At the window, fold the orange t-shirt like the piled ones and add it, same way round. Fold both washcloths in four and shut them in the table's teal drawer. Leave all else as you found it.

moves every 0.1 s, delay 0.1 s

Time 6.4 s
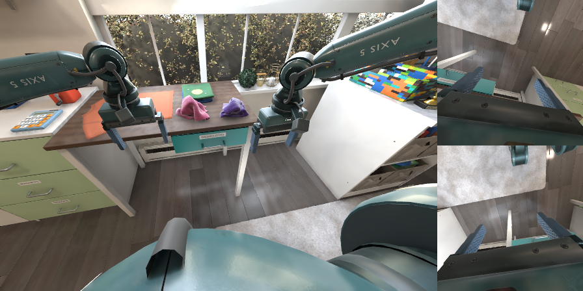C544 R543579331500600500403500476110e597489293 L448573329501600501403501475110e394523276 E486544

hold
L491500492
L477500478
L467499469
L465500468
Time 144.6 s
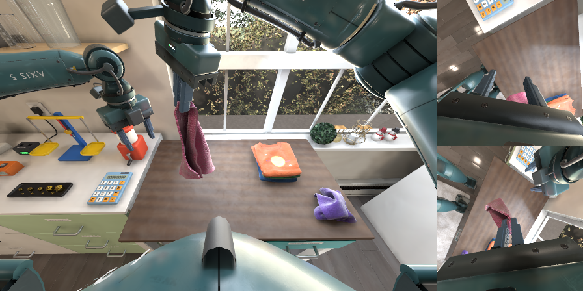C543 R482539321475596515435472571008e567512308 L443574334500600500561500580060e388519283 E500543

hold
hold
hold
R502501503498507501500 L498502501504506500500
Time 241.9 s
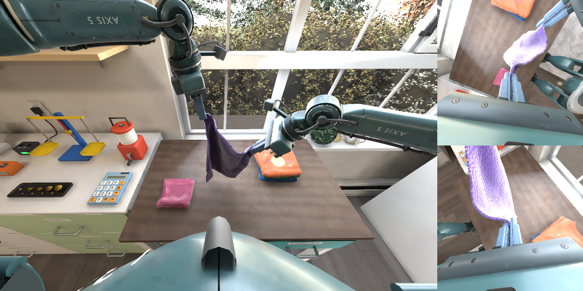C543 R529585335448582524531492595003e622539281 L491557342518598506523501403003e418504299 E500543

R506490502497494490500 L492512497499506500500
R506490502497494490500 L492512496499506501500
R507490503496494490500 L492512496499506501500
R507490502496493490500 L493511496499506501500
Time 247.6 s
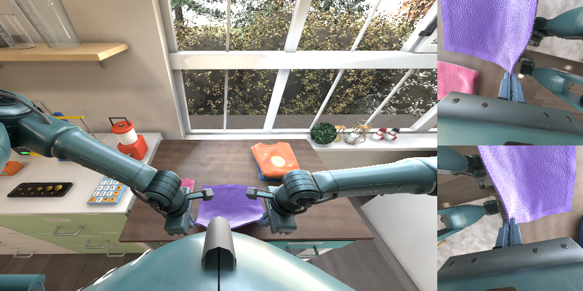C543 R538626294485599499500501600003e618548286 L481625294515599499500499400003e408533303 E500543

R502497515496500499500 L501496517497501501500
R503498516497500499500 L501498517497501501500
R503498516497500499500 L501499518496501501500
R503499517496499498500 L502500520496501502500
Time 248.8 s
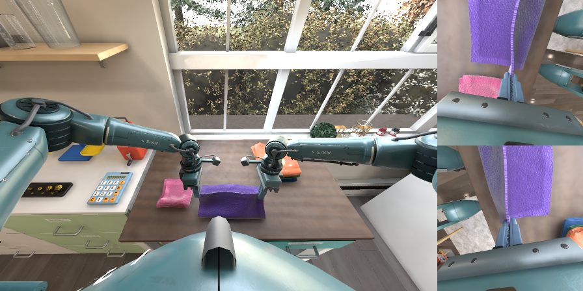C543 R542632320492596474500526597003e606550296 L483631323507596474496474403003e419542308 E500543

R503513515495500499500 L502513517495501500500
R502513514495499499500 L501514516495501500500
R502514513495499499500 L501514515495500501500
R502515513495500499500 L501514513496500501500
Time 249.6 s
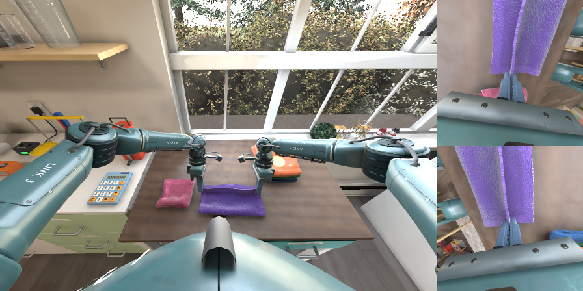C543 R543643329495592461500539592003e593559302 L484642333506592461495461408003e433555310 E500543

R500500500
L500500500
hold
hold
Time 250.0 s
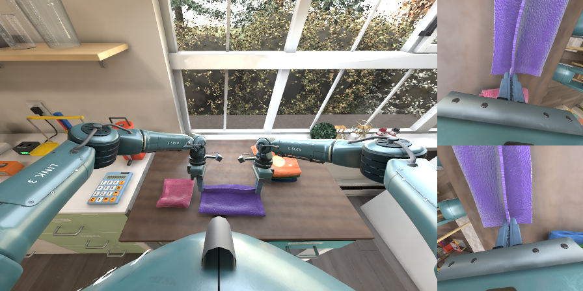C543 R543643330495592462500538592003e593559302 L484642334505592461495462408003e433555310 E500543

hold
R501500500
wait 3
R500501502 L500501502
R501502505 L500502504
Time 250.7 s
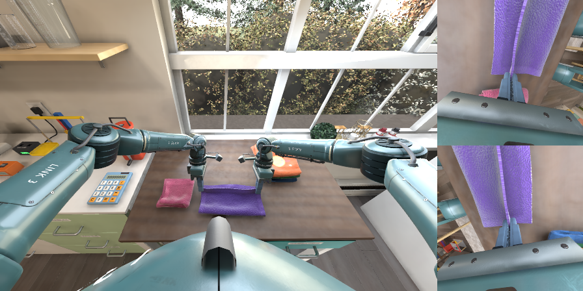C543 R544644330495592462500538592003e593559302 L484642334505592461495462408003e433555310 E500543

R501502505 L501502504
R500501504499500500510 L501501504500500500510
R500500504499500500506 L501500503500500500507
R500499504500500500511 L500500503500500500508
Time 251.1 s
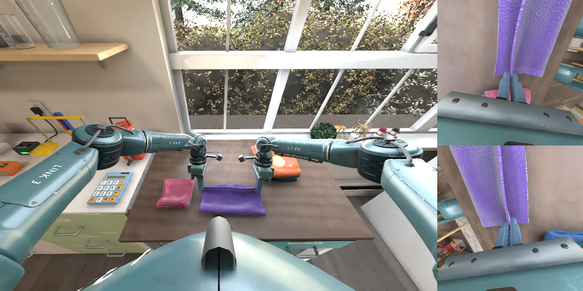C543 R544644332495592461500539592008e592560303 L484643335505592461495461408013e435556310 E500543

R500499503 L500499503
R500498503500500500513 L500498503500500500515
R500498503 L500497503
R500498504501500500500 L500497504501500500500
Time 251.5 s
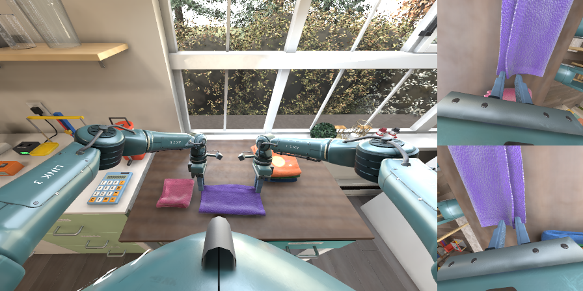C543 R544644333495592461501539592026e591559303 L484643337505592461495461408026e435556310 E500543

R500498506506500500500 L500498506504499500500
R500498508510500500500e508491499 L500499509508499500500
R499499510512499501500e509491498 L500499511511498500500
R498499511513499501500e509492498 L500499511511498500500
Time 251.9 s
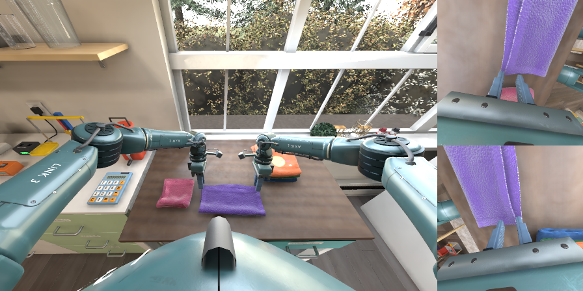C543 R544643336495595470500530595026e594557303 L484642340506595469496469405027e433554310 E500543

R500498510512500500500 L499499509511498500500e492485501
R500496508512499500504 L500497507510498500503e493485501
R499491504510497500500 L499492505507499500500
R499485500507494500505 L497487502502500501503
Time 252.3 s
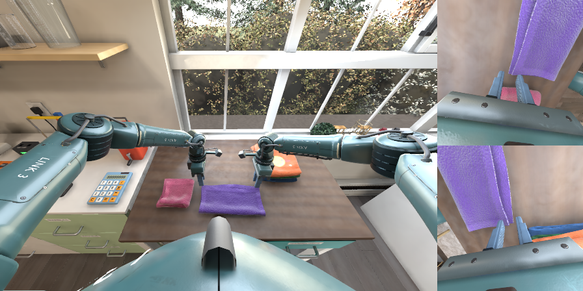C543 R543641340494599488498512599030e598553301 L484640344506599484499484401030e430548310 E500543

R500479498506493500500 L495481501500500500500
R500476497505493500503 L494477500500500500504
R499478497505493500500 L492477499
R499483497505492500500 L492480499500499500500
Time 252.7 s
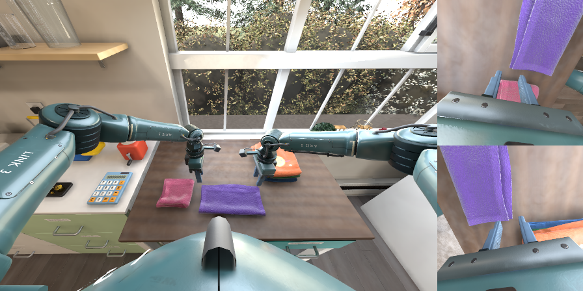C543 R543632339495600496488503599036e602547299 L481632344506599485499485401036e426542310 E500543

R500490496504488500500 L491484500500492501500
R500495495501484500500 L490487499501486502500
R500498495500482499500 L488488499502483502500
R500498495501482499500 L487488498502482502503
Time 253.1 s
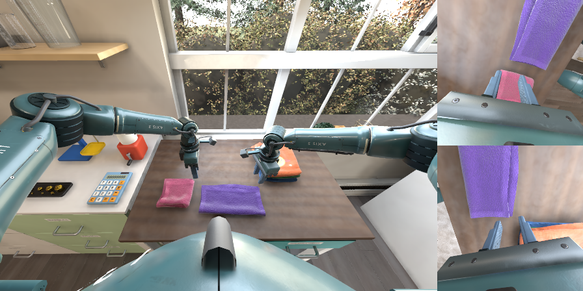C543 R543628338495600500469499595036e604545298 L477625343506599487513487402036e420536308 E500543

R500498494501482500500 L486489497502482503500
R500498494500483500500 L484490496502483503500
R500499494500482499500 L483490496502483503500
R500499494501482499500 L481490495502482502500
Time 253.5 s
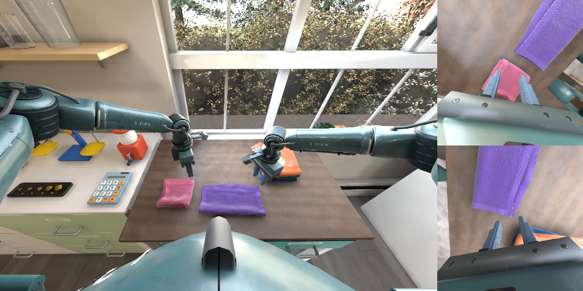C543 R543627335496600499445499583036e605545298 L471620342505600492539491408039e414531305 E500543

R500499493501482500500 L479491494502482502500
R500498493500482500503e502495499 L479493493502483503503
R500499493500482499500e501493500 L478495493502483503500
R500499493501482499500 L476495493502483502500e479497487
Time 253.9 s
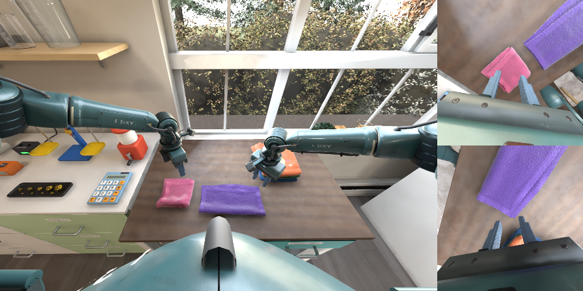C543 R543627332497600499424498565039e606543297 L462617339503600497562496422043e406526301 E500543

R500499493501483499500 L474496492502482502500e478500486
R500499492500483499500 L476498492502483503500e479502486
R501500492500482499500 L485499495501490502500
R501500492501482500500
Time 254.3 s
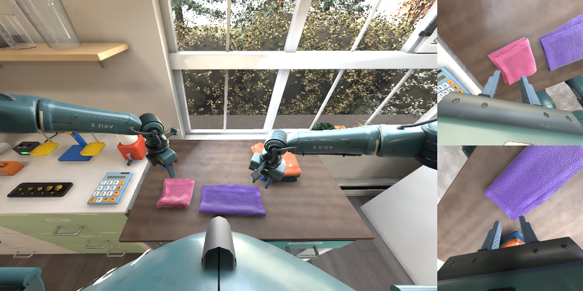C543 R543627329499600499409499542039e606542297 L452616336500600500580500440042e398527295 E500543

R501500492501482500500
R500500491500482500500
R500500491500482499500
R500500491501484499500
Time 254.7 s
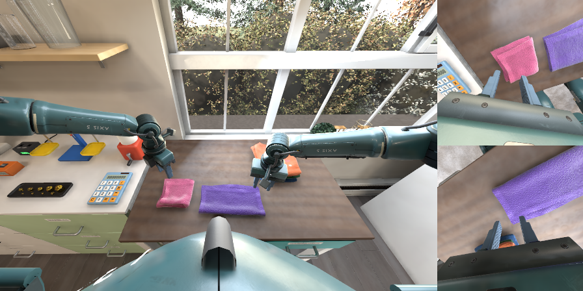C543 R543627325499600500401499516039e607542296 L451616336500600500580500440042e398527295 E500543

R501500495501490500500
hold
R500500500
hold
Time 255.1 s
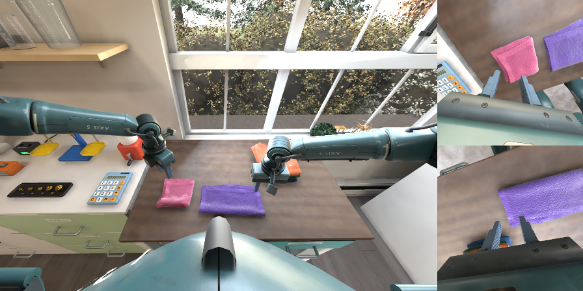C543 R544627323500600500400500503039e608542296 L451616336500600500580500440042e398527295 E500543

hold
hold
L508505498500494501500
L515510497501489503500
L518512496501487503500
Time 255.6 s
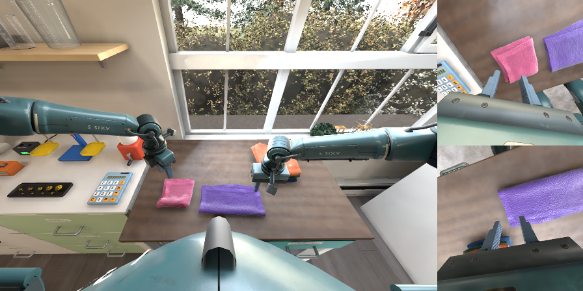C543 R544627323500600500400500504039e608542296 L452616336500600500582500443042e399527296 E500543

L517512496501487503500
L515513496501487503500
L514513497501487503500
L513513497501487503500
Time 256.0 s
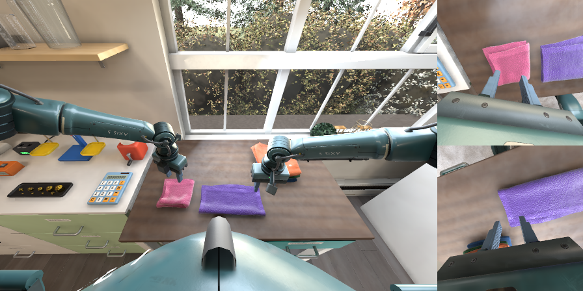C543 R544627323500600500400500504039e608542296 L461622334494600501593506462042e408530303 E500543

L512513497501487503503
L510513498501487503500
L509514498501487503500
R500502500 L507514498501487503500
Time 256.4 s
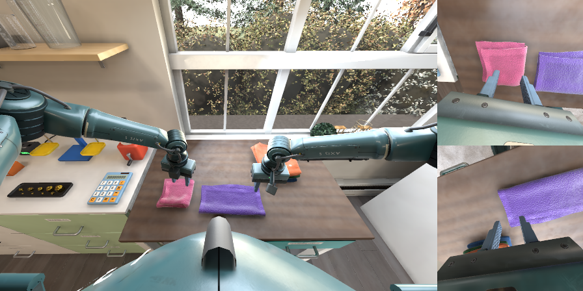C543 R544627323500600500400500504039e608542296 L465628333489599501598510482045e415533306 E500543

R500505501 L505514498501488503500e508516504
R500510501 L503514499501493502500e503517502
R500514501 L502515499
R500518501 L502515500
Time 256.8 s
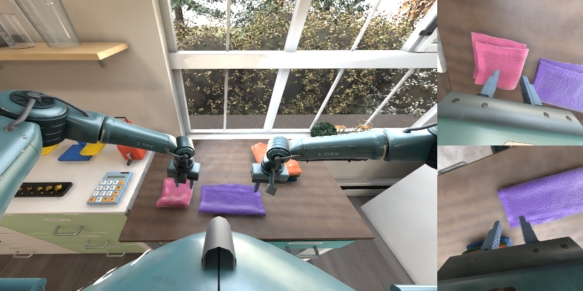C543 R544629324500600500400500504039e608543296 L467633332486599500599514495045e417538307 E500543

R500522501 L502516499
R500524502 L501516500
R500526502 L501516499
R500528502 L501516499
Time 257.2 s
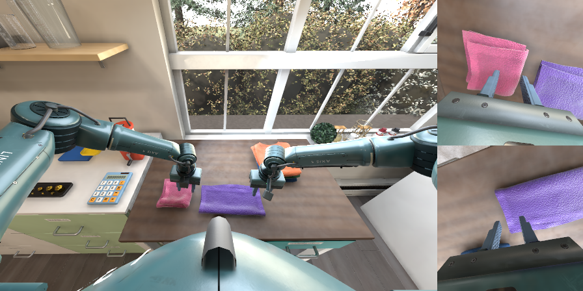C543 R544639324500600500400500504039e605549297 L468641332486599500599514495045e420544308 E500543

R499527502 L501516499
R500517501 L500510500
R500506500500500500500 L500503500500500500497
L500501500500500500509
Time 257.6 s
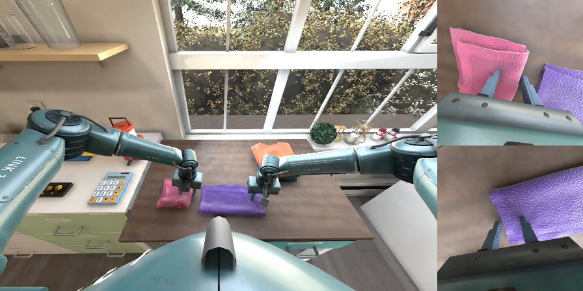C543 R543648325500600500400499503039e603553298 L468646332486599500599514495046e421546308 E500543

hold
hold
hold
hold
R499502500500500503495 L499502500500500499495
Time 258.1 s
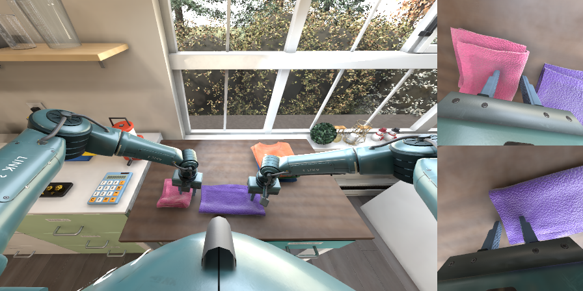C543 R543648325499600500400499504039e603553298 L468646332485599500599515495045e422546309 E500543

R498502501500500506490 L497502500500500499490
R497502501500500507500 L497502500
R498502501500500505495 L497502500499500499493
R498502500500501504500 L496502500
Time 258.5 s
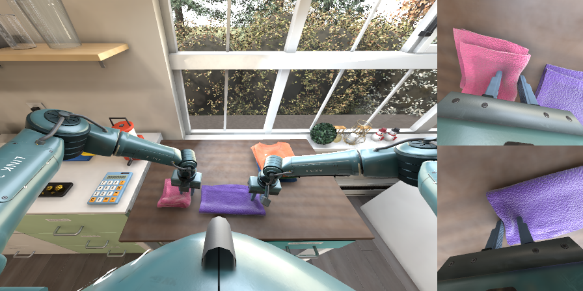C543 R542649325491600500400491503026e605554296 L467646332486599500599514495031e420546308 E500543

R498502500500500503495 L497502500500500500494
R497501500500500502500 L497503500500500500500
R498502500500500502495 L497503500500500499493
R497502500500500503500 L496503500
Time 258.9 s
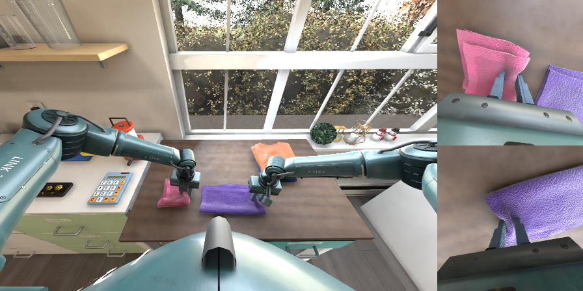C543 R541649325487599501401487503016e606555295 L466646333486599500599514496021e419546308 E500543

R498502500500501502495 L496503499500500500491e495503498
R497501500 Le496506498
R498501500499500500500 L497504500
R498502500
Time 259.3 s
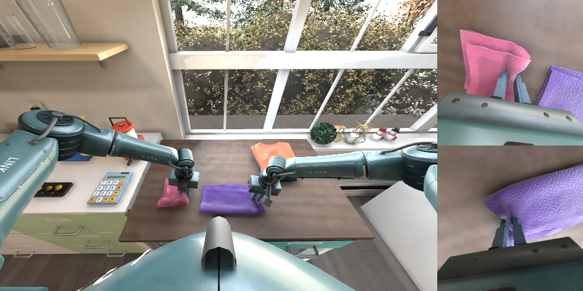C543 R540649325484599501401484504012e606555295 L465646333486599501599514496016e418547307 E500543

hold
R499502500500500500500
R499502500500500500496 L498504499499500500490
hold
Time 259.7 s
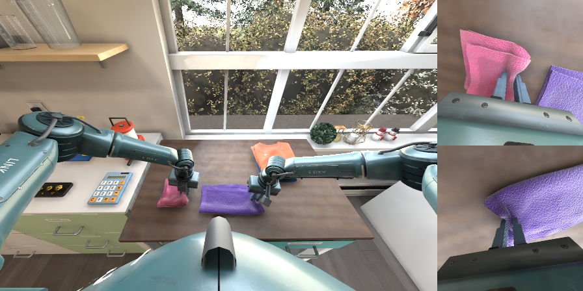C543 R540649325484599501401484504010e606555295 L465646333486599500599514496015e418547307 E500543

L498504499500500500492
R500502500
R500502500500500500495 L498504499499500500493
L498504499499500500500
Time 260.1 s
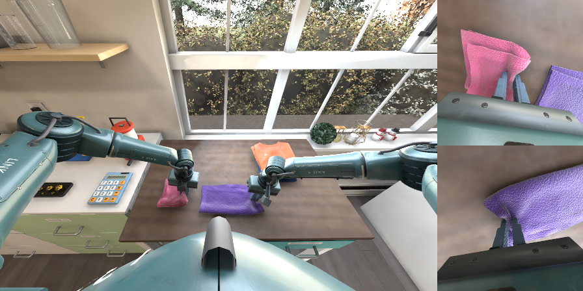C543 R539649326484599501401484504009e606555295 L465646333486599501599514495014e418547307 E500543

R501502499
hold
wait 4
L497498500
L496491500
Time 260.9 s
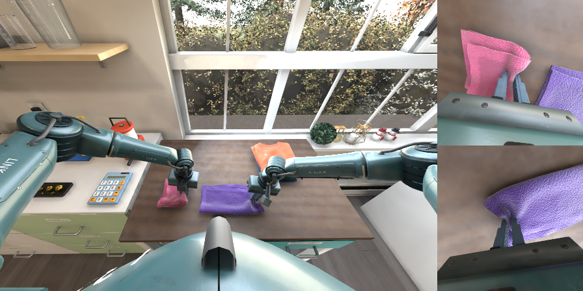C543 R539648325483599501401483503009e606555295 L465646333486599500599514495014e417546307 E500543

L494485500
R501501499499500499500 L493481500
R500496499499500498500 L492479501
R498489499499500497500 L490478500
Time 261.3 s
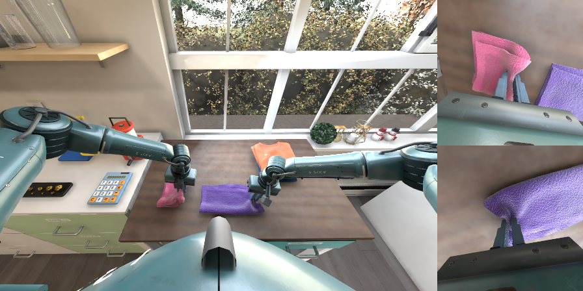C543 R539648325484599501401484504008e606555295 L462639332486599500599514495013e413542305 E500543

R496481499499500497500 L488475500500500498500
R494475500499500497500e497483506 L485473500500500496500
R492474501500500495500 L482470499500500496500
R490476500500500493500 L478468499500500496500e472481480
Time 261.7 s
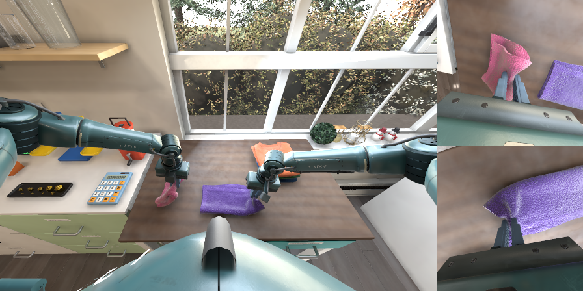C543 R538641325487599500401488504007e605551297 L457629332489599500599511495013e406536302 E500543

R487478500500500493500 L475467499499500495500e471483477
R484479500500500493500 L474468499499500495500e472486475
R482482501500500492500 L474471499500500495500
R482486501499500491500 L474474498500500496500
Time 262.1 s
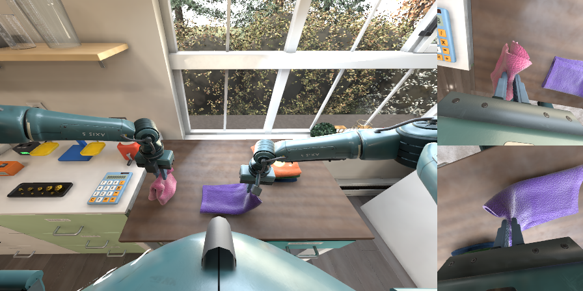C543 R532631325498600501400498504007e599545302 L447615332496600500600504495013e393529292 E500543

R481490501499500490500 L474477498500500497500
R479494501500500490500 L475480497
R477496501500500489500 L475482495
R477497501500500489500 L475482494
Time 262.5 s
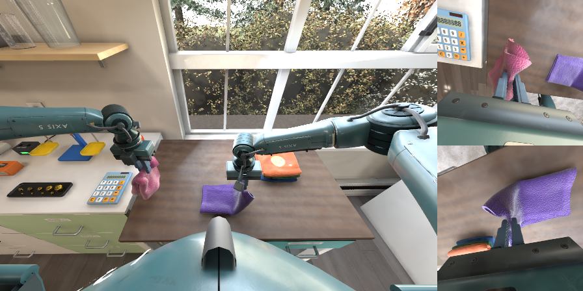C543 R523625326514599500401514504007e581542310 L434603330500600501600500495013e382526278 E500543

R477497501500500489500 L475483491
R477499501500500489500 L475484489
R476502501500500490500 L474484489
R476506501500499491500 L474486488
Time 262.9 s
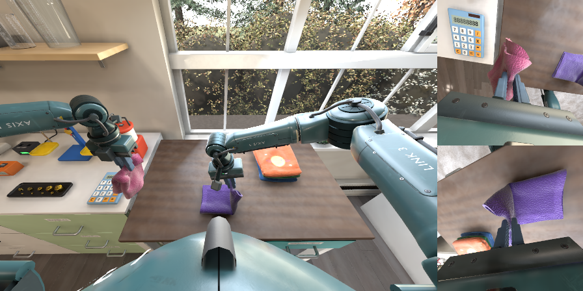C543 R512624326530596500405530504007e562543313 L423596326500600501600500495013e376527267 E500543

R477510501500499492500 L474488486
R478514500500500492500 L473489485
R480516501500500492500 L473491484
R483516501500500492500 L475493485
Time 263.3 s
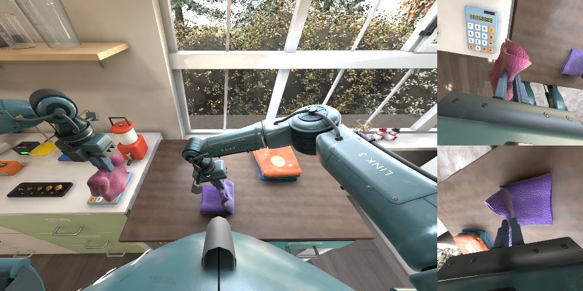C543 R503628326540592500408540504007e549547312 L413591321500600501600500495013e372530258 E500543

R486515501500500493500 L485496491
R489514500500500495500 L495499497
R492514501501500496500 L500500500
R494514501501499496500
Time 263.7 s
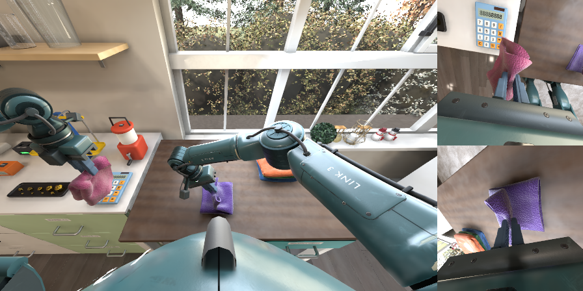C543 R497635327549587500413549504007e534555306 L406589317500600501600500495013e369533251 E500543

R496508500
R498502500500500499500
hold
hold
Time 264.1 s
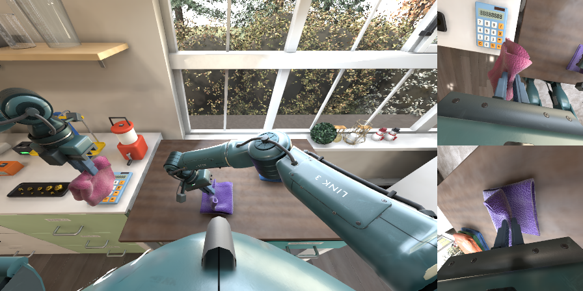C543 R495638327552585500415552504007e530557305 L406589317500600500600500495013e369533251 E500543

hold
R501500500
hold
hold
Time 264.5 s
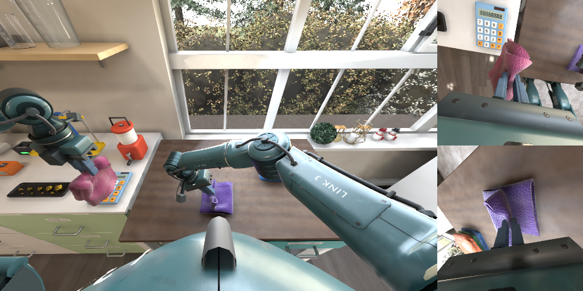C543 R495638327552585500415552504007e531557305 L406589317500600500600500495013e369533251 E500543

hold
hold
hold
hold
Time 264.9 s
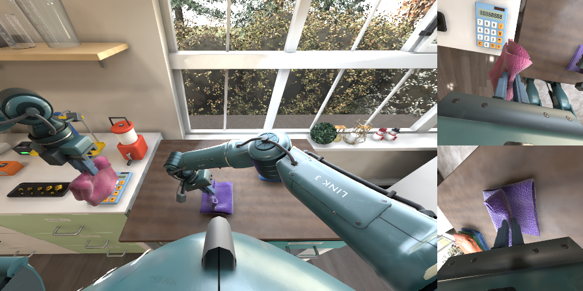C543 R495638327552585500415552504007e531557305 L406589317500600500600500495013e369533251 E500543

hold
hold
hold
hold
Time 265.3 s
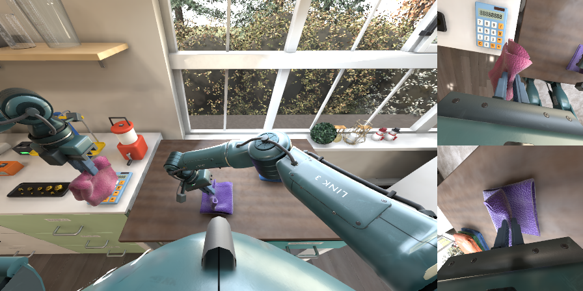C543 R495638327552585500415552504007e531557305 L406589317500600500600500495013e369533251 E500543

hold
hold
hold
hold
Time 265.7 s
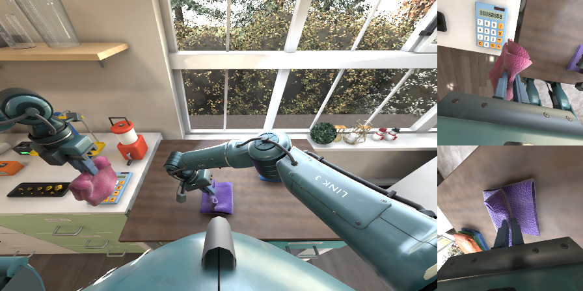C543 R495638327552585500415552504007e531557305 L406589317500600500600500495013e369533251 E500543

hold
hold
hold
hold
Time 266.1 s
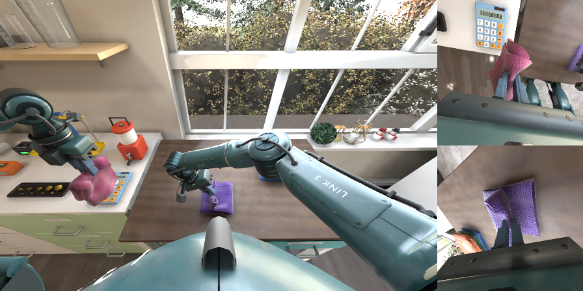C543 R495638327552585500415552504007e531557305 L406589317500600500600500495013e369533251 E500543

hold
hold
hold
hold
